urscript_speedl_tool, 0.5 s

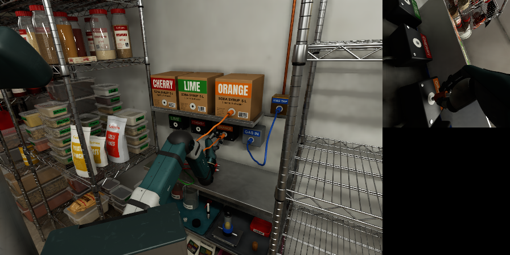R 136 474 1033, 73 -25 64, -44 -88 16, 13, tips 15 30 124, 24 56 126, 6 60 125. Base. Camera 1513, -2 37 93, 100 4 0

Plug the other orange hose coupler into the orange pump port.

speedl(in_tool([-0.002, 0.012, 0.003, 0.00, 0.00, 0.00]), a=5)
rq_move(254)
set_thumb([0.000, 0.000, 0.000])
set_index([0.000, 0.000, 0.000])
set_middle([0.000, 0.000, 0.000])
set_base([0.000, 0.000, 0.000])
